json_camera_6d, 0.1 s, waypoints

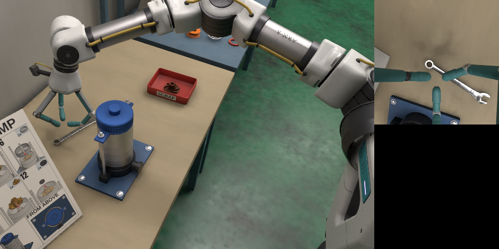R -357 14 984, -24 78 57, 58 -35 73, 22, tips 0 -18 168, 15 9 168, -15 9 168. Base. Camera 1573, 12 -69 -71
{"arm": {"position": [-0.357, 0.014, 0.984], "rotation": [-0.777, -0.509, 0.370, 0.580, -0.354, 0.734], "gripper": 0.022, "thumb": [0.000, -0.018, 0.168], "index": [0.015, 0.009, 0.168], "middle": [-0.015, 0.009, 0.168]}, "base": [0.000, 0.000, 0.000]}

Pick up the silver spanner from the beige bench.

{"arm": {"position": [-0.369, 0.034, 0.991], "rotation": [-0.778, -0.509, 0.370, 0.580, -0.354, 0.734], "gripper": 0.022, "thumb": [0.000, -0.018, 0.168], "index": [0.015, 0.009, 0.168], "middle": [-0.015, 0.009, 0.168]}, "base": [0.000, 0.000, 0.000]}
